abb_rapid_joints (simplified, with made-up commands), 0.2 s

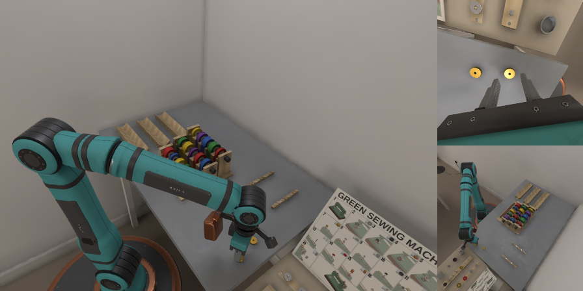R joints 24 -13 118 0 74 -164, 475 -183 52, 0 0 -100, -64 -77 0, 44. Camera 246 -585 811, 24 76 -61, 96 -26 6
MoveAbsJ [23.9,-13.0,118.4,0.2,74.5,-164.4], v10, fine, tool0;
g_MoveTo 43.9;

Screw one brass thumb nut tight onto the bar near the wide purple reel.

MoveAbsJ [23.9,-12.7,119.1,0.2,73.5,-164.4], v30, fine, tool0;
